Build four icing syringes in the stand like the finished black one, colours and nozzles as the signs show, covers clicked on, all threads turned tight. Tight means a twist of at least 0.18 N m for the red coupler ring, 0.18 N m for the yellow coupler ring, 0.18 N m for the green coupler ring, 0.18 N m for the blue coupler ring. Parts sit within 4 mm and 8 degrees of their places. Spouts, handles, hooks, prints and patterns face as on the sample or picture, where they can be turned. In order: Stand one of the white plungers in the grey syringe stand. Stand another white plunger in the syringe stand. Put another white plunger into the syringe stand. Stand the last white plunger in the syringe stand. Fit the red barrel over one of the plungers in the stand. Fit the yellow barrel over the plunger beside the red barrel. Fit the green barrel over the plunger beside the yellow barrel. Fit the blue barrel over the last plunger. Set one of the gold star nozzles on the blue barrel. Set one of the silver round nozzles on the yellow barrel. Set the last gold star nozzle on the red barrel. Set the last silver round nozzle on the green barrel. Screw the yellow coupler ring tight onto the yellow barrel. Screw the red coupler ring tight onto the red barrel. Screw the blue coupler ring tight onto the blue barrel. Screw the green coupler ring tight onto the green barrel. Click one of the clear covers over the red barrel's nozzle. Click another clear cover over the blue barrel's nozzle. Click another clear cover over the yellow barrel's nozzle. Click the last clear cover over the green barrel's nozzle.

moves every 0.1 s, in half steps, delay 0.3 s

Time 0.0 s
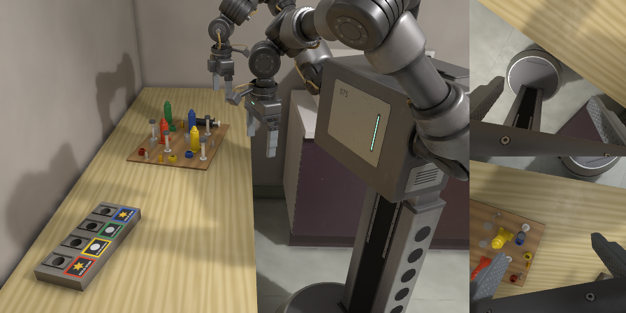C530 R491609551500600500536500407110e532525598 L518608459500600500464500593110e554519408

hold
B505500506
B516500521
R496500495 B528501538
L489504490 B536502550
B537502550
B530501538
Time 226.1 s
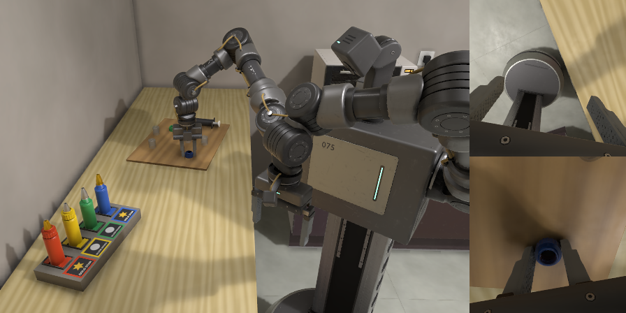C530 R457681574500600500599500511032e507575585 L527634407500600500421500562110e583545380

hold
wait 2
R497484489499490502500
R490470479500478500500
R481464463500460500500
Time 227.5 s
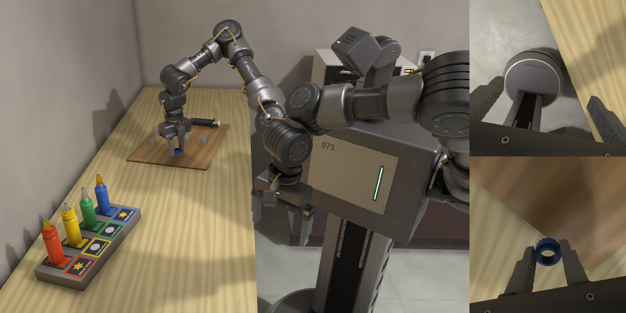C530 R447668556500600500570500571032e498567577 L527634407500600500421500562110e583545381

R465468437497432501500
R466468440498432499500e464492470
R467468438500432500500
R465468437499434502500
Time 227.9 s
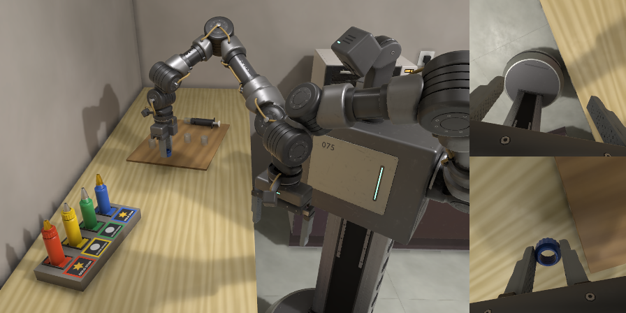C530 R440662543500600500528500596032e490564571 L527634407500600500421500562110e583545381

R465468437500434500500
R467468438500434500500
R467468438500434500500
R467468438497432501500
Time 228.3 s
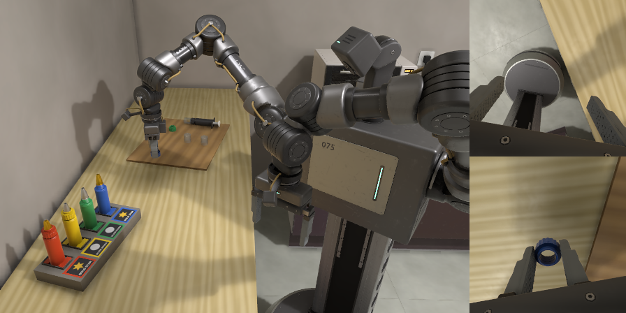C530 R433655530500600500479500598032e482561563 L527634407500600500421500562110e583545381

R467468438497432501500
R466468440499434502500
R464468439500434500500
R465468437500432500500
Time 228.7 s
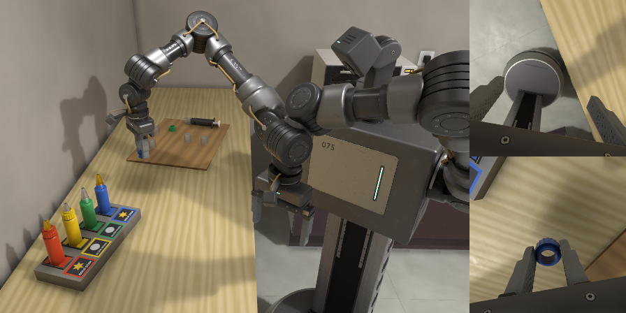C530 R426649517500600500436500577032e475557552 L527634407500600500421500562110e583545381

R465468437500432500500
R467468438499432502500
R467468438497434501500e483488437
R467470438498432499500e478500442
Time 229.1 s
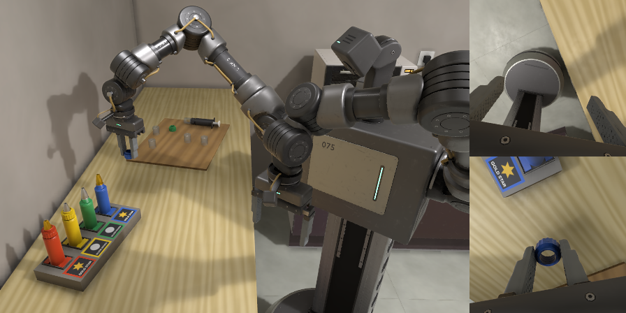C530 R419642504500600500407500538032e470552538 L527634407500600500421500562110e583545381

R465474437500432500500e477506441
R467490438500434500500e473512443
R469504442500438500500e475514444
R474512451499446502500
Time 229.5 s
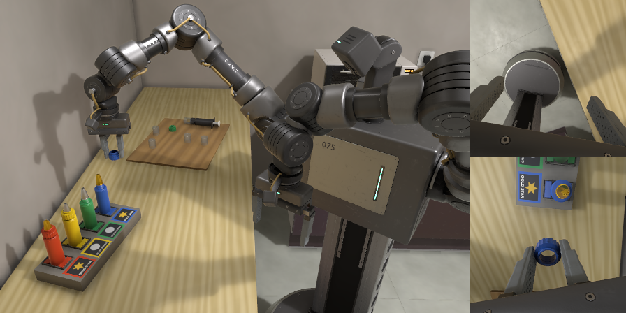C530 R411636491500600500401500489032e467549524 L527634407500600500421500562110e583545380

R477514461499456502500
R485510477498472499500
R493506487498484499500
R498502495
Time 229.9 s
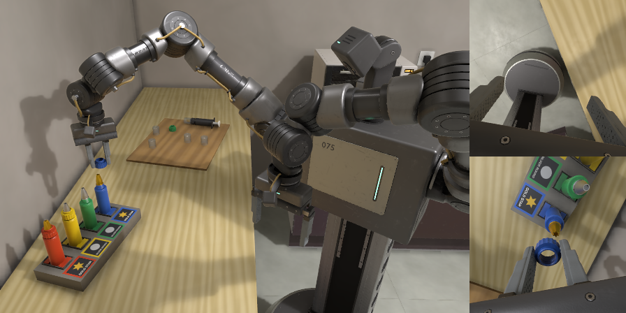C530 R405637479500600500413500450032e462551512 L527634407500600500421500562110e583545381

hold
hold
hold
R500500500
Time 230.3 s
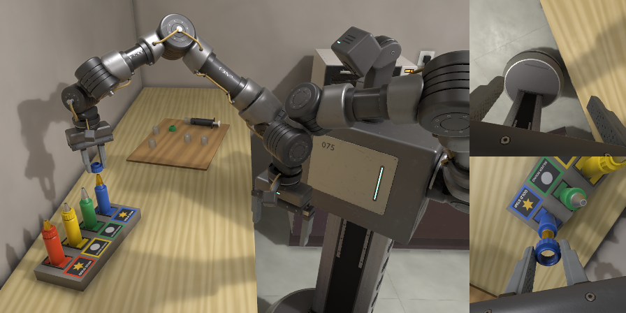C530 R404638477500600499419500441032e461552508 L527634407500600500421500562110e583545381

R500506500
R500530500
R502556501
R500558500
R500544500
R500524500
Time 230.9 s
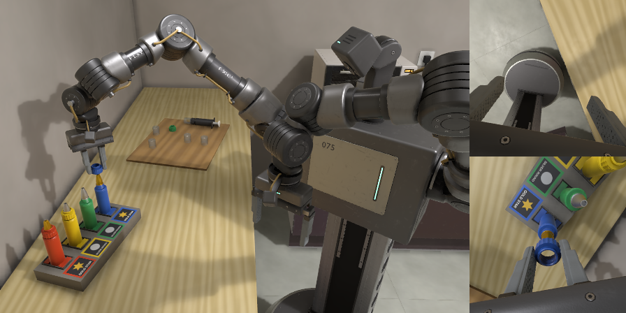C530 R404640477500600499419500441032e460553508 L527634407500600500421500562110e583545380

R502512501
R502506501
hold
R500504500500500500500
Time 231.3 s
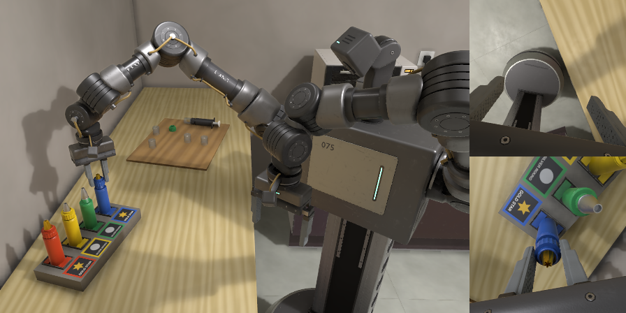C530 R404650477501600499419500441032e457557510 L527634407500600500421500562110e583545380

hold
hold
R499504502500542500500
R499504502500586500500
R499504502501608498500
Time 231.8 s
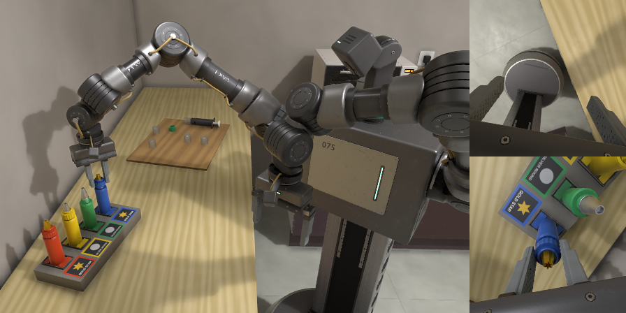C530 R404650477500600500419500441032e456557510 L527634407500600500421500562110e583545380

R499504502501608498500
R500504500500608500500
R500504500500610500500e485526520
R499504502499610497500
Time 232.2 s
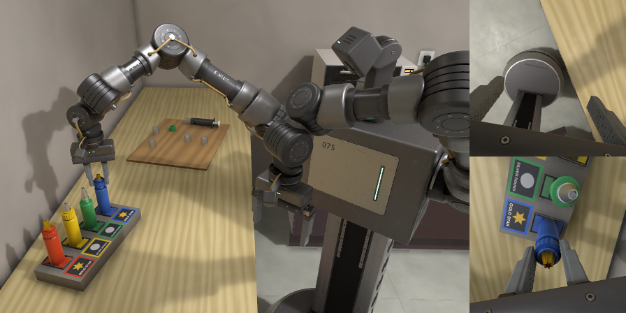C530 R404650477500600500401500485032e455560512 L527634407500600500421500562110e583545380

R499504502499608497500
R502504501500608500500
R502504501500608500500
R500504500499608497500e497510505
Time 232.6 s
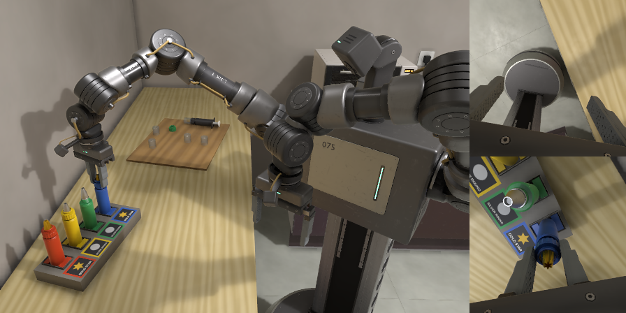C530 R404650477500600500419500558032e452564515 L527634407500600500421500562110e583545380

R500504500499610497500
R500504500501610498500e500502500
R500504500498610499500
R500504500498608499500e499500502
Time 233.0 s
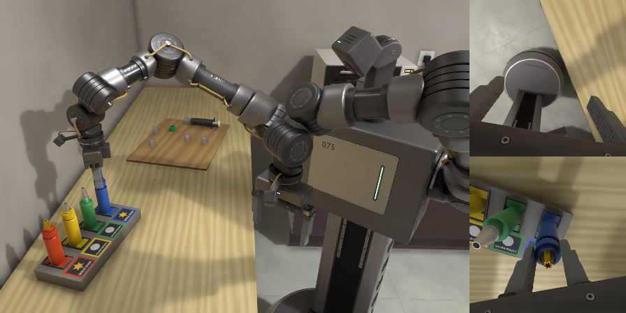C530 R404650477500600500482500598032e451567516 L527634407500600500421500562110e583545380

R500504500498608499500
R501504498498608499500e500500500
R501504498498610499500
R499504497498610499500e500500500
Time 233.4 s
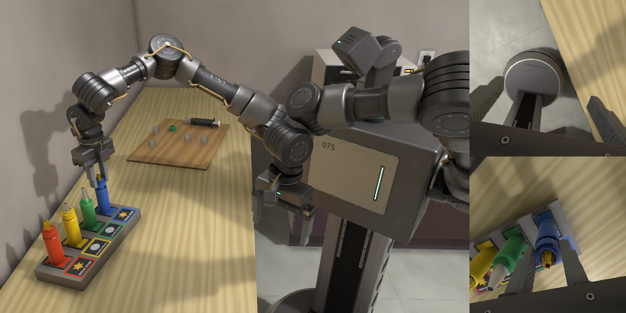C530 R404650477500600500556500583032e451567516 L527634407500600500421500562110e583545380

R498504499498608499500
R498504499500608500500e500500500
R498504499500610500500
R498504499500610500500e500500500
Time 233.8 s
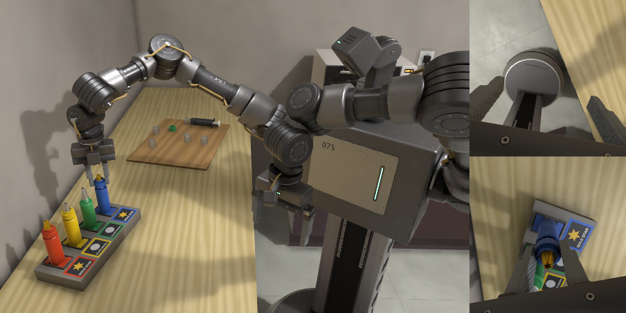C530 R404650477500600500598500520032e451567516 L527634407500600500421500562110e583545380

R498504499500608500500
R498504499500608500500e501500503
R498504499500602500500
R499504502500566500500
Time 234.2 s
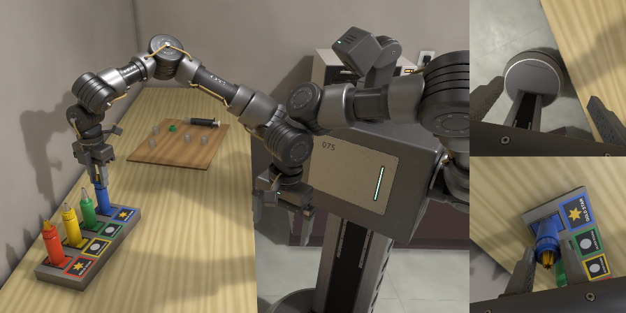C530 R404650477500600500584500446032e451568516 L527634407500600500421500562110e583545380

R499504502500528500500
hold
hold
R500500500
